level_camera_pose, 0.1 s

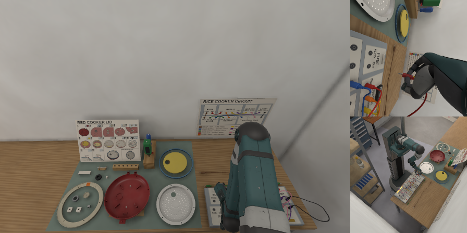R 274 852 384, 62 63 46, -56 -5 82, 0, tips 18 35 106, 19 55 108, 6 45 63. Base. Camera 998, 0 66 75, 100 0 0
R568713346562563546444495582000t500500500i500500500m500500500 B500500500

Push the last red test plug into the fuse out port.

R568720344565559549440500580000t502520488i504482487
